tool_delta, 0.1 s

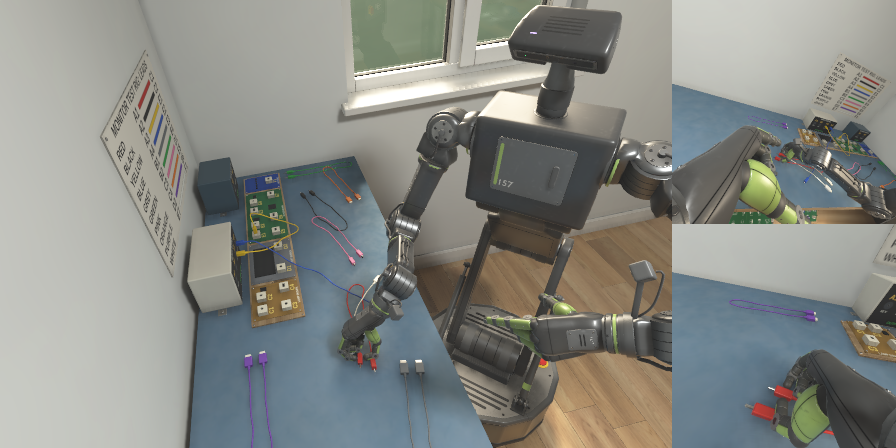R -17 902 542, 0 90 -44, -100 1 1, 5, tips 18 32 106, 18 61 108, 6 43 74, -10 40 66, -22 40 59. L 272 610 454, -32 50 80, 93 0 37, 72, tips 15 12 123, 15 -106 124, 6 -43 75, -10 -40 66, -22 -39 60. Base. Camera 898, -6 65 76, 100 9 0

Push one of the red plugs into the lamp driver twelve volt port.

R498500500500500500495t500502501i501495500m500500500r500500499l500500500 L500500500500500500501t500500500i500500500m500500500r500500500l500500500 B500500500
